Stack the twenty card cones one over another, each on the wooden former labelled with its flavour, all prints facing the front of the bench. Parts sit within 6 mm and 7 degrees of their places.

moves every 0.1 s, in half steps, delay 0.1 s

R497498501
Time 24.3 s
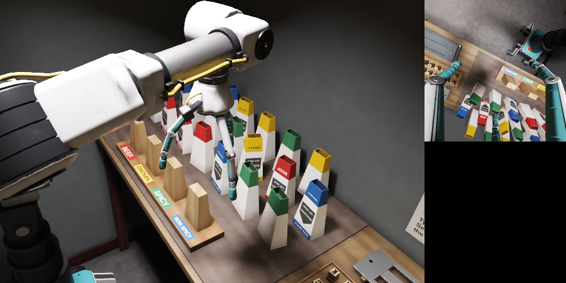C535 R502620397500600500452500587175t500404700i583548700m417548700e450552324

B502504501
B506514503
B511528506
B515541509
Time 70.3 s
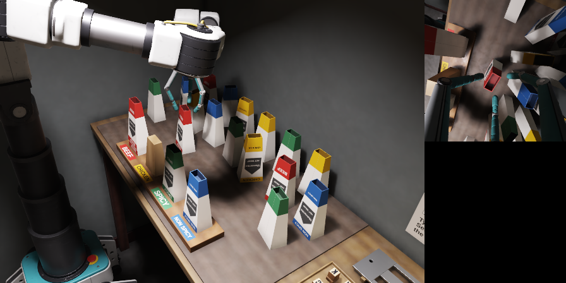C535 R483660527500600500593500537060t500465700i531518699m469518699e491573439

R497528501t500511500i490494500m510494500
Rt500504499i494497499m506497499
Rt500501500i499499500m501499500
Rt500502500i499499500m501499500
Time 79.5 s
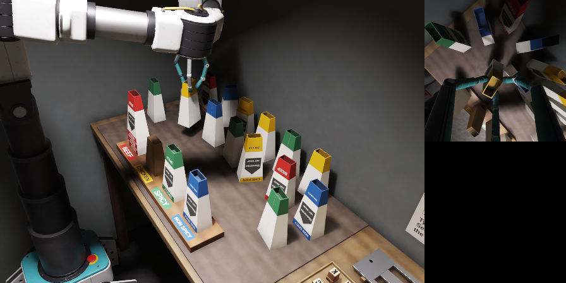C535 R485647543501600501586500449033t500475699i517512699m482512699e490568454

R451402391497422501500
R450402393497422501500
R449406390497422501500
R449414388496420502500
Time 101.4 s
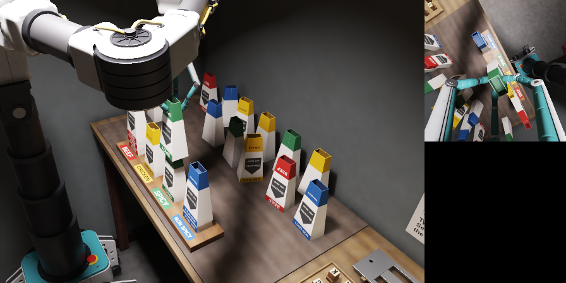C535 R479621458498600498411499545033t500478699i522513699m482509699e472554372

R497642501e496528495
R497628501e497530498
R496608500m505498498e497528498
R495578501e497522498
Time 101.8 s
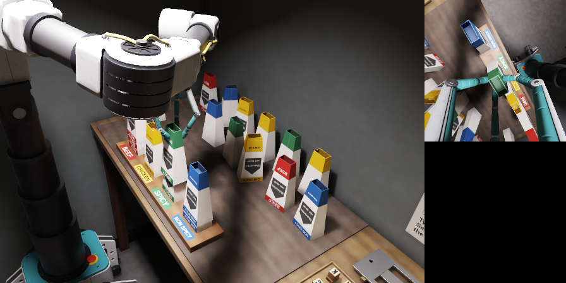C535 R479643458498600497411499545033t500478699i523513699m482510699e473558373

R495554501e498510499
R496530502e498504496
hold
R497504501
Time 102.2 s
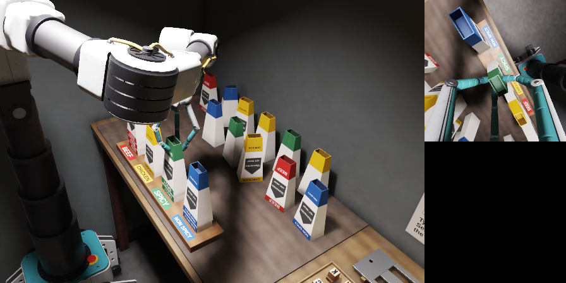C535 R479651458498600498411499545032t500478699i522513699m482508698e473561374

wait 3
Ri494496499m504500500
R497500501t500501500i498499500m501500500
Rt500499500i501500500m499500500
Rt500498500i501501500m499501500
R497498501t500497500i502501500m498501500
R497490501t500497500i502501500m498502500
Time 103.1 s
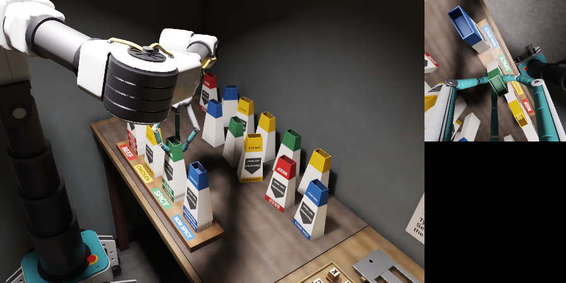C535 R479652458498600498411499545035t500477698i524514700m481508698e473561374

R497466501t500494500i504502500m493504500
R496440502t500489501i509505500m489508501
R496416502t500486501i510506500m487509501
R501404503500498500500i507504500
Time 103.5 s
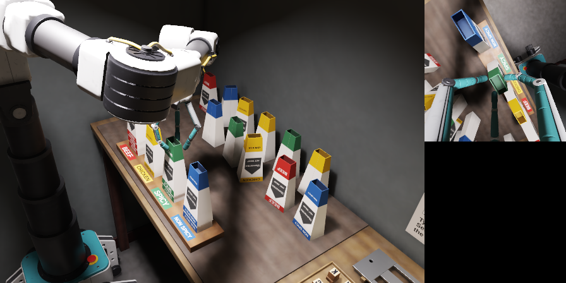C535 R479648458498600498411499545048t500470699i528516700m474513699e473560373

R521420512500494500500m495504500
R546448525500486500500
R579480540500466500500t500499500
R604504553501446498500
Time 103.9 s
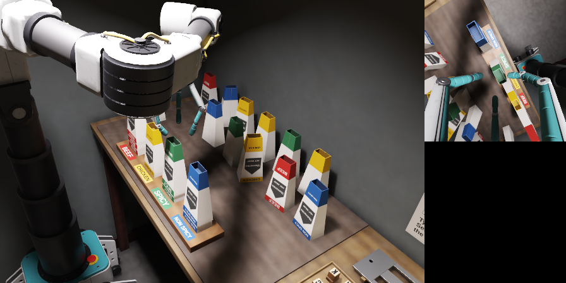C535 R482636460498600498410499543068t500460699i535520700m465520699e473558374

R618522559501428498500
R622534561503420499500e540516569
R623540562503416499500e540514573
R623544562504414498500
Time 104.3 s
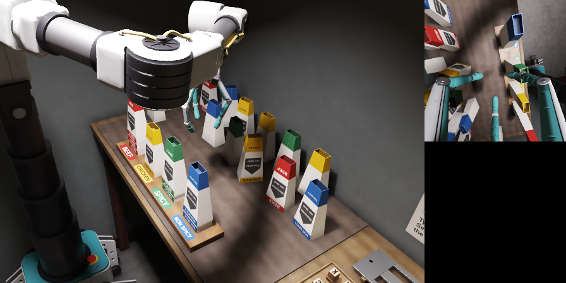C535 R499638468498600498401499511068t500459699i535520700m465520699e480560384

R625544561504414498500
R625546561504416498500
R619550558502422497500
R611552555502434497500
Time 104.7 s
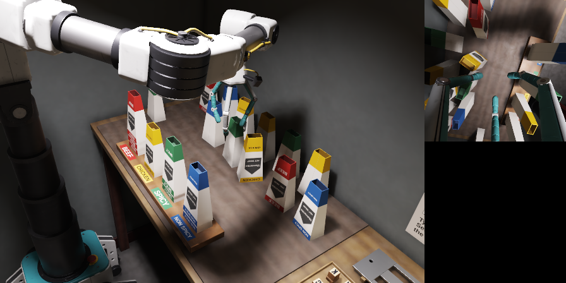C535 R519646478498600499406498466068t500459699i535520700m465520699e486563397

R590546545502454497500
R567536533
R539522521
hold
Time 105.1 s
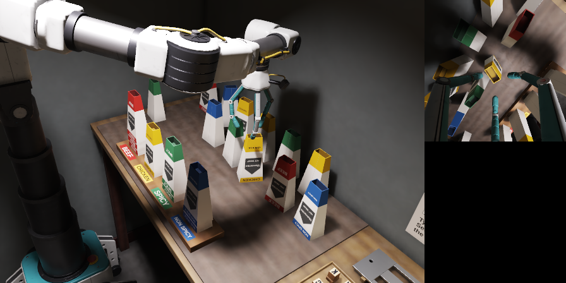C535 R535653485499600500420499440068t500459699i535520700m465520699e490567410

hold
hold
hold
R497526501t500503500i497499500m502499500
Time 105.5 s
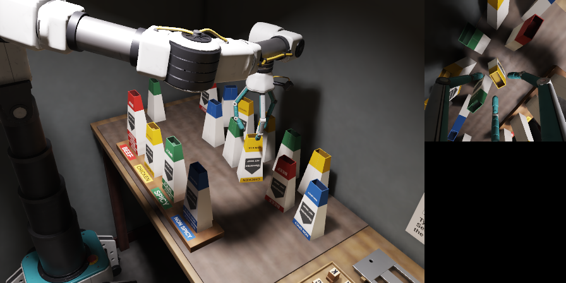C535 R538655487500600500421500439068t500459699i535520700m465520699e490568413

R497550501500498500500t500508500i492496500m507496500
R496560500t500512500i489494500m510494500
R497548501t500512500i489494500m510494500
R497526501t500506500i496497500m505497500
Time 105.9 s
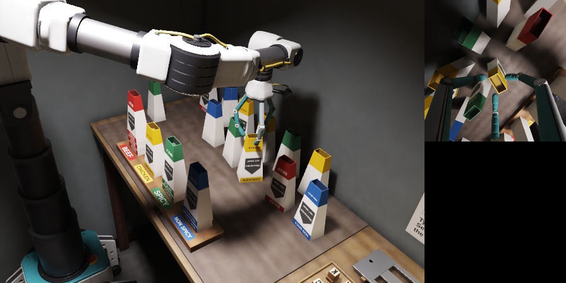C535 R538662487500600500421500439050t500469700i527516700m473516700e490570414

R496512500t500505499i494496498m506497499
Rt500502500i498498500m502499500
Rt500501500i498499500
Rt500505499i493496499m506497499
R496494500
R488472500t500506499i491495498m507497498
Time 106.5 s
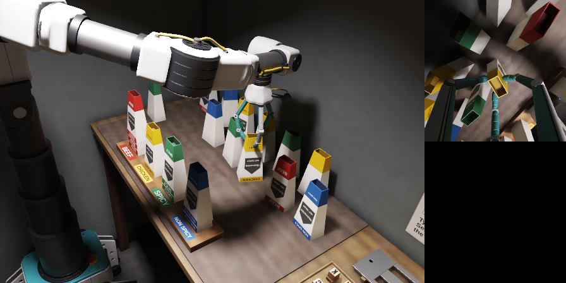C535 R538665487500600500421500439038t500475699i522513700m478512699e490572414

R477444500
R454414503m505499499
R429396502i492494497m505500499
R411388500t500503499e496450453
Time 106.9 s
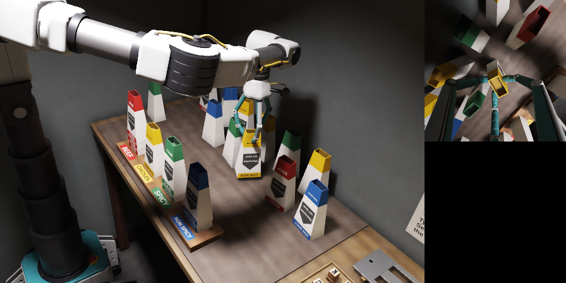C535 R535659487500600500421500439035t500477699i522513700m480511699e490569412

R400388500500502500500
R395388500500510500500
R393390499499524502500
R393390499499544502500m505501499
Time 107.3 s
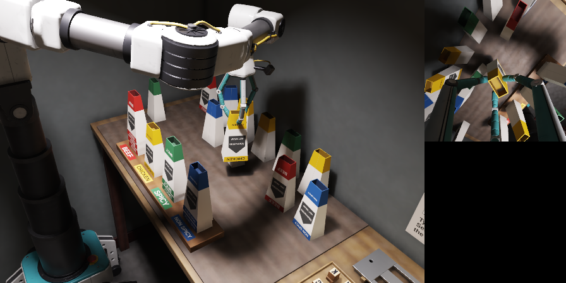C535 R521642487501600501420501440035t500477699i522513699m480511699e489561404

R393392499499562502500
R394392502497572501500
R392392501499578502500i492495498m505498499
R390396501498582503500
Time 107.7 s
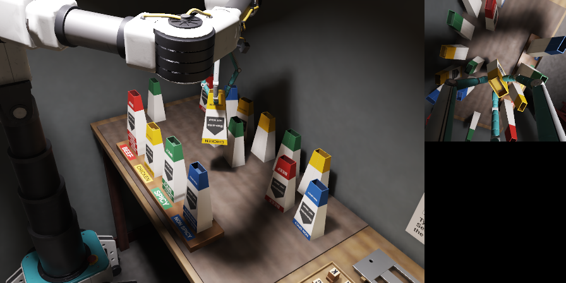C535 R507627487501600501409501459035t500477699i522513699m480511699e488556400

R385404501499584502500
R374430499498588503500
R365458500499586502500e500482504
R360490500499576502500e502492508
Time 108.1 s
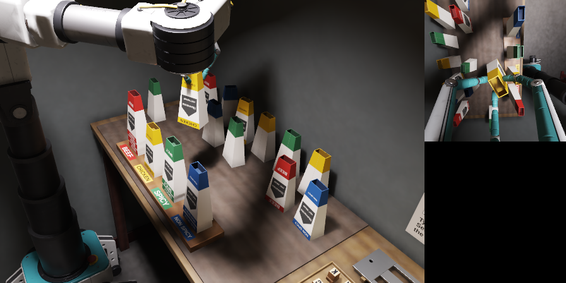C535 R488610487500600500400500508034t500477699i522513699m480510699e488551400

R365512500499562502500e503500514
R385522501499540502500e504506516
R411520500e505508510
R444512499e501506503
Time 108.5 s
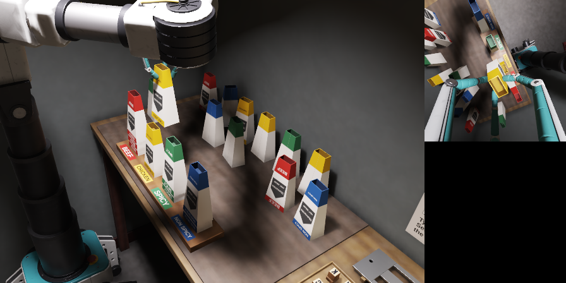C535 R467610487500600500409500542034t500477699i522513699m480510699e489550403

R469506500499504502500
hold
hold
hold
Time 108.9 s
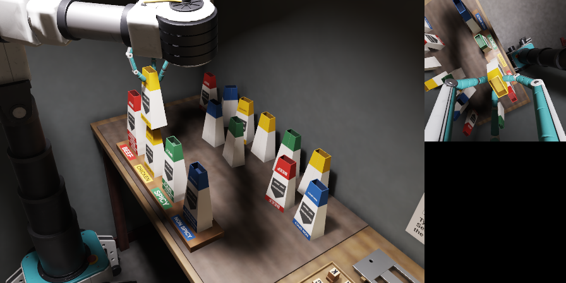C535 R461612487500600499411500546034t500477699i522513699m480510699e489551405

hold
R497524501501498503500
R498556499
R498596499m505500499
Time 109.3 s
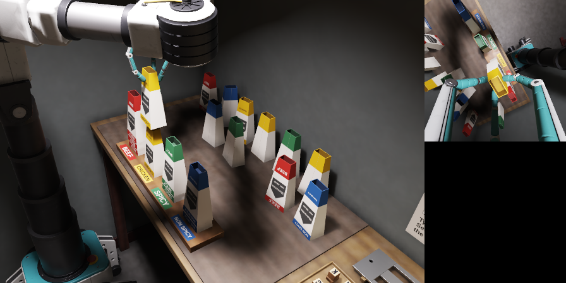C535 R461612487499600499411500546034t500477699i522513699m480510699e489551405

R498622499499498502500
R497638501
R497644501e491558488
R496632500e491550492
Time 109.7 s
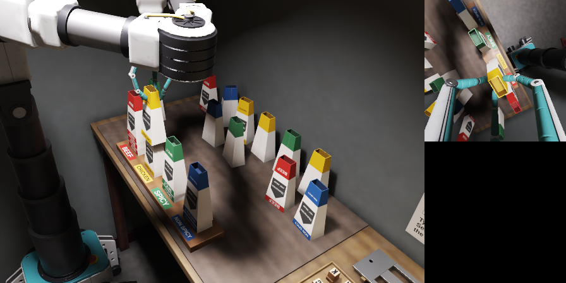C535 R461629487498600499411498545034t500477699i522513699m481510699e489559403

R496612500
R496580500
R496554500
R496530500
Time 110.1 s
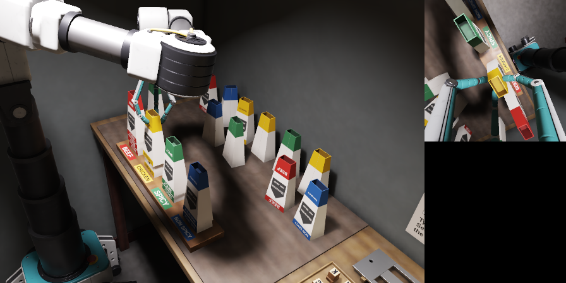C535 R461649486497600499411498545034t500477699i522513700m481510699e488567404

hold
hold
hold
R497500501i494496498m504501499
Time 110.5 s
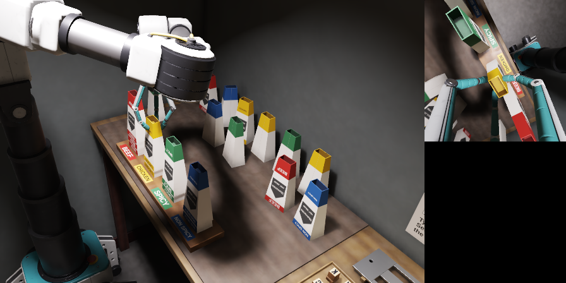C535 R461652486498600499411498545036t500477699i523513700m480510699e487568403

Rt500501500i498499500m501500500
Rt500499500i501500500m499500500
Rt500498500i501501500m499501500
R497498501t500497500i501501500m498501500
R496492502t500497500i502501500m498502500
R496468502t500494500i505503500m494504500
R496442502t500489501i509505500m490507501
R497416501t500487501i510506500m488508501
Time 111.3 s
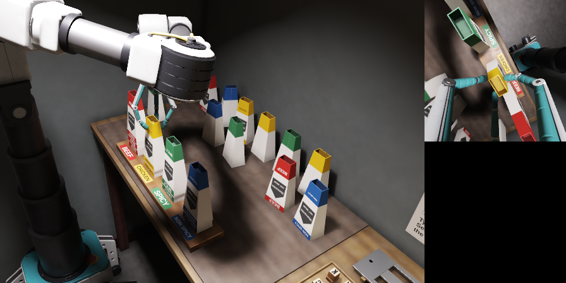C535 R461652486498600499411498545043t500473699i526515700m477512699e488568404

R501404503i506504500
R513420517t500495500i503502500
R530446536e510472518
R554478562500498500500
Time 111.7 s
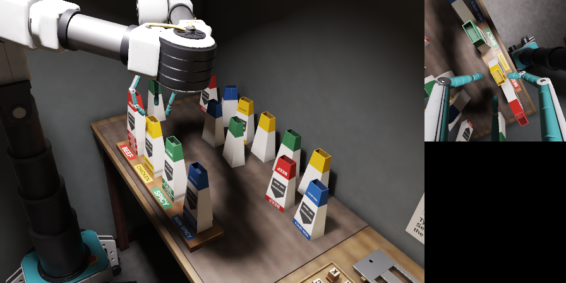C535 R461639487498600499411498545067t500460700i535520700m466520700e488563403

R572498583501496498500
R581514595
R586524598501494498500
R587532599501494498500
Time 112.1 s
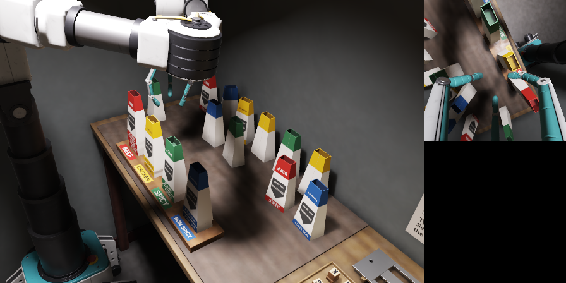C535 R471637498498600499410498544068t500459700i535520700m465520700e491562412

R587536599502494497500
R587536599502494497500
R587536599502494497500
R586536598502494497500
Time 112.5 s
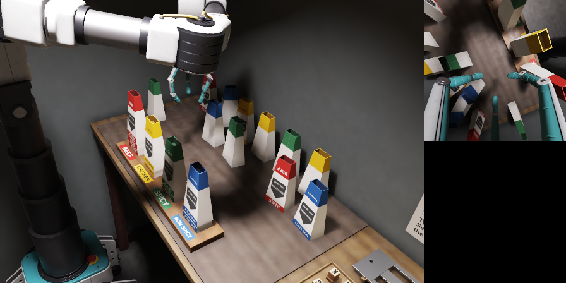C535 R485642513498600499409498541068t500459700i535520700m465520700e492565426

R584538597502494497500
R582542593
R577544586502496497500
R561540569
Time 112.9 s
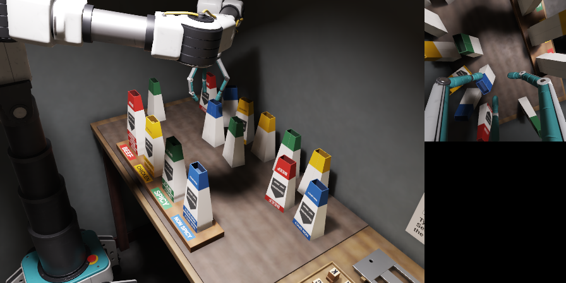C535 R499648529498600500407499538068t500459700i535520700m465520700e492568441

R544532552
R525520532
hold
hold
